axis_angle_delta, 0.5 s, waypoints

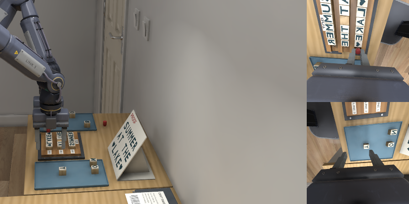R 436 -111 111, 0 0 -100, 98 17 0, 70. L 385 169 50, -1 0 -100, -98 -17 1, 15. Base. Camera 644 -1494 796, 8 93 -35, 100 -6 8

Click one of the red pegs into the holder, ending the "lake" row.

right position: -0.1 0.0 0.0; rotation: 0.45 0.39 -0.80 0.6
left position: 0.0 0.0 -1.3; rotation: 0.43 -0.74 0.52 0.4; gripper: 0.0
base: 0.0 0.0 0.0
